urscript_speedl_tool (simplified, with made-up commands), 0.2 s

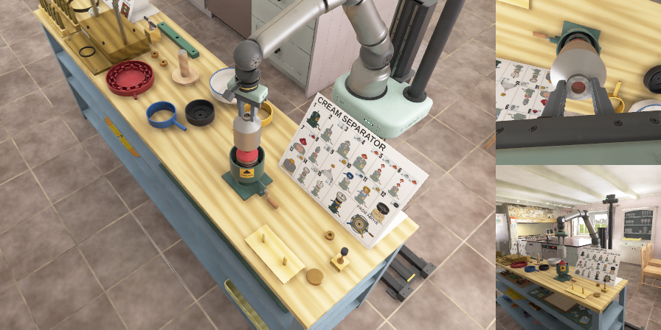R 0 904 881, 0 100 0, -85 0 52, 32. Base. Camera 2049, 0 80 60, 100 0 0

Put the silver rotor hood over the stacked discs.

speedl(in_tool([0.000, -0.002, 0.087, 0.00, 0.00, 0.00]), a=5)
rq_move(255)
set_base([0.000, 0.000, 0.00])
